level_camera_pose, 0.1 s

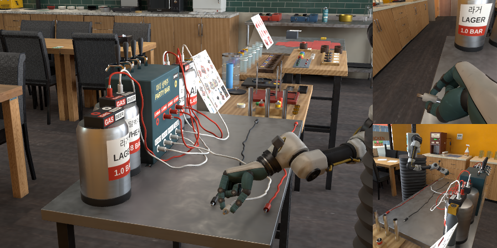R 103 556 1083, -34 75 -57, -91 -12 39, 4, tips 15 33 124, 16 59 125, 7 45 63, -10 42 57, -22 42 51. Base. Camera 630, 0 30 95, 100 0 0
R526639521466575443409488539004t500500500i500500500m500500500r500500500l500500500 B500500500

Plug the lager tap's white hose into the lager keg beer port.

R520632520465575444406472521000t501509498i502492498
